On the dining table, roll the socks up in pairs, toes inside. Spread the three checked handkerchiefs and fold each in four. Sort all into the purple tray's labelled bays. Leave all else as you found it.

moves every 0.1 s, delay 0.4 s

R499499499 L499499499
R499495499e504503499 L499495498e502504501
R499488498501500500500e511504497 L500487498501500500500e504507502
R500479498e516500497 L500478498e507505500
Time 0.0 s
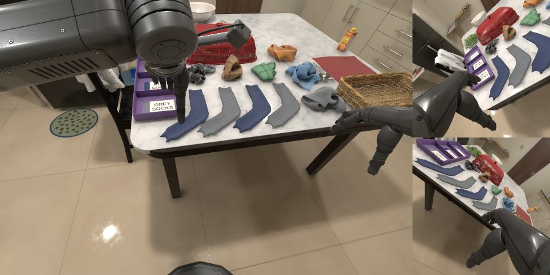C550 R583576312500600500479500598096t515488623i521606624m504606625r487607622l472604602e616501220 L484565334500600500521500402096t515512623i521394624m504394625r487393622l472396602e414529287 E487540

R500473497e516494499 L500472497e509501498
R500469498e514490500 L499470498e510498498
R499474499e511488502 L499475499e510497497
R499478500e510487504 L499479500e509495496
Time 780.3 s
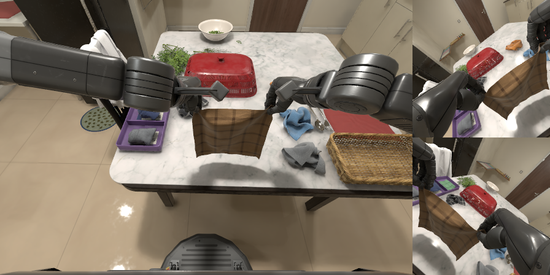C553 R541586338487598512483486598000t516548621i518557626m504553624r487550622l472552609e623557278 L491585339513598512482514403000t515448620i521443626m504448623r488450621l472448609e402526305 E500552

Li493515493
L499499499i498519492
hold
hold
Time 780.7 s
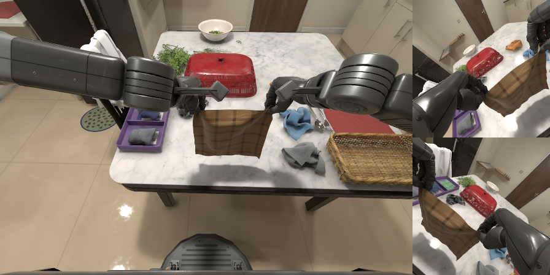C553 R541586338487598512483486598000t516548621i518557626m504553624r487550622l472552609e623557278 L491585339513598512482514403000t515448620i523445626m504449623r488450621l472448609e402526305 E500552

hold
hold
hold
hold
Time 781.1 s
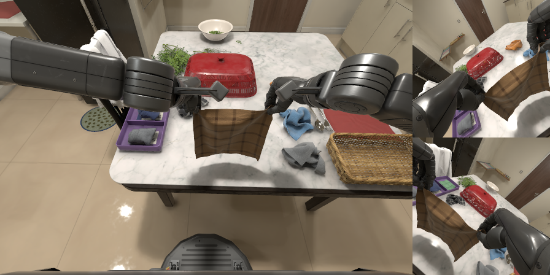C553 R541586338487598512483486598000t516548621i518557626m504553624r487550622l472552609e623557278 L491585339513598512482514403000t515449621i517441626m504450623r488451621l472448609e402526305 E500552

hold
hold
hold
hold
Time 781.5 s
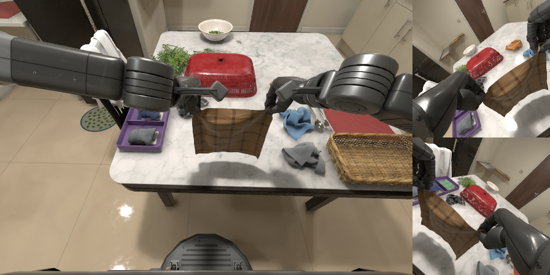C553 R541586338487598512483486598000t516548621i518557626m504553624r487550622l472552609e623557278 L491585339513598512482514403000t515449621i517441626m504450623r488451621l472448609e402526305 E500552

hold
hold
hold
hold
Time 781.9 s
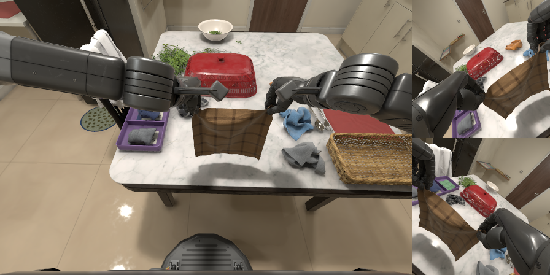C553 R541586338487598512483486598000t516548621i518557626m504553624r487550622l472552609e623557278 L491585339513598512482514403000t515449621i517441626m504450623r488451621l472448609e402526305 E500552

hold
hold
hold
hold
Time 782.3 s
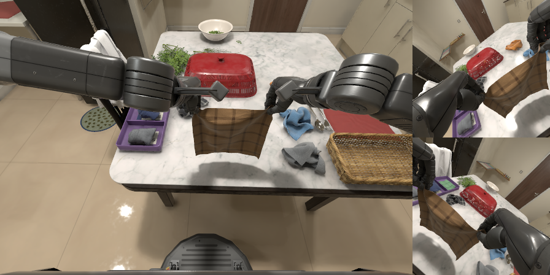C553 R541586338487598512483486598000t516548621i518557626m504553624r487550622l472552609e623557278 L491585339513598512482514403000t515449621i517441626m504450623r488451621l472448609e402526305 E500552

hold
hold
R499503491495501498500 L499503491495500501500
R500507484490501497500 L498507483490499503500
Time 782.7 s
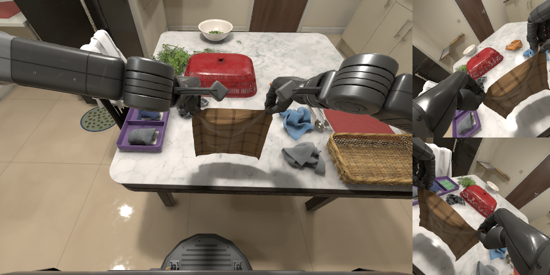C553 R541586338487598512483486598000t516548621i518557626m504553624r487550622l472552609e623557278 L491585339513598512482514403000t515449621i517441626m504450623r488451621l472448609e402526305 E500552

R500509480488501496500 L498509479487499503500
R500509479487501497500e496495505 L498509479487499503500
R499509479487501497500e497495505 L498509480487500503500
R500509479488501497500 L498509480488500503500
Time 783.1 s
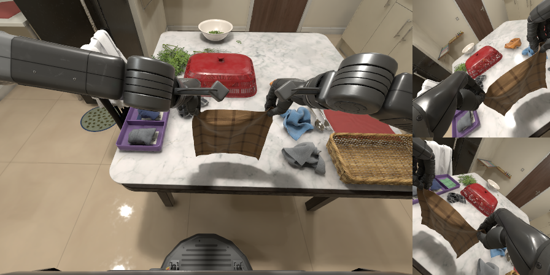C553 R541587336488599507484491598000t516548621i518557626m504553624r487550622l472552609e623557278 L491587336512599508482510402000t515449621i517441626m504450623r488451621l472448609e402526305 E500552

R500509478489501497500 L499510478489500503500i503522491
R499508477490500498500 L499509477490500502500
R499509476491500498500 L499509476491500502500e503500502
R500509476491500498500 L499509476491500501500e503499501
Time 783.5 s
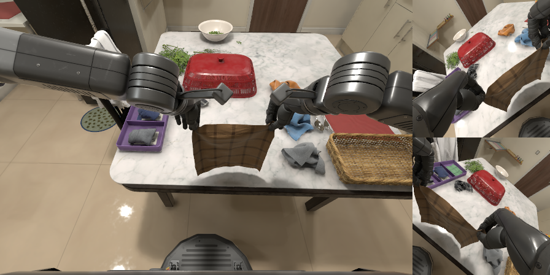C553 R541591327492599490485509598000t516548621i518557626m504553624r487550622l472552609e622556280 L490591328508599489483491402000t515449621i517441626m504450623r488451621l472448609e404526306 E500552

R500510480491500499500 L499510480491500501500e503502502
R499510485491500499500 L499511485492500501500e501506503
R499512490 L499513490495500501500e502509504
R499515494 L499515493
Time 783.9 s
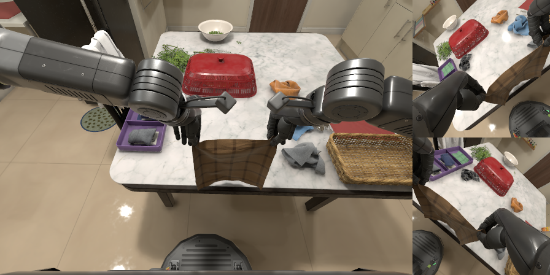C553 R542595318495597476486523596000t516548621i518557626m504553624r487550622l472552609e621556280 L490595318505597476484477404000t516449621i519441627m504450623r488451621l472448609e405527307 E500552

R500516496 L499516495
R500515497 L499514498500500500500
R500511502 L499511503
R499508509 L499509509
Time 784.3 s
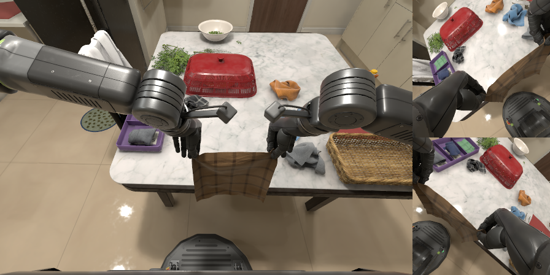C553 R542600312496594467486532594000t516548621i518557626m504553624r487550622l472552609e621557280 L490600312503594467484468407000t516449621i519441627m504450623r488451621l472448609e406529308 E500552

R499506517501500500500 L499507516501500500500
R499506522 L498506522
R500506525501500500500 L499506526
R500506526 L499506526501500500500e500502501
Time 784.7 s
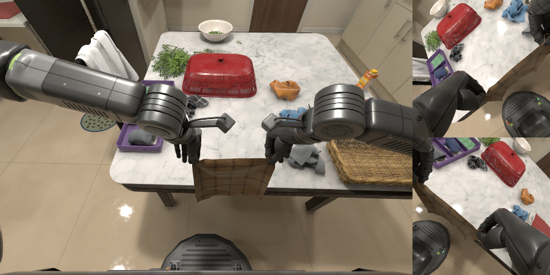C553 R542606312496594467486532594000t516548621i518557626m504553624r487550622l472552609e622560279 L490606312503594467484468407000t516449621i519441627m504450623r488451621l472448609e407532309 E500552

R500508525e493502509 L499508524
R499509523 L499509524500500500500
R500510523500500500500 L499510524
R500513523499500499500 L498514523499499500500
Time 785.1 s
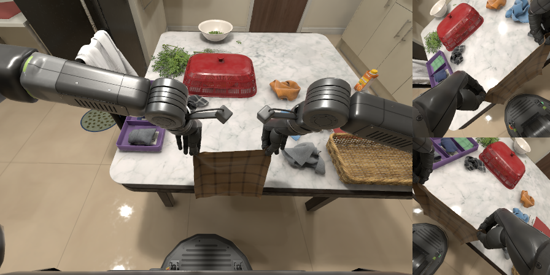C553 R542609321496595468486532594000t516548621i518558626m504553624r487550622l472552609e620562281 L490609322503594467484468407000t516449621i519441627m504451623r488451621l472448609e407535310 E500552

R500513524499500499500 L499514524
R499514524 L499515524499500500500
R500514523499500500500 L499514523
R500515523 L499515523499500500500
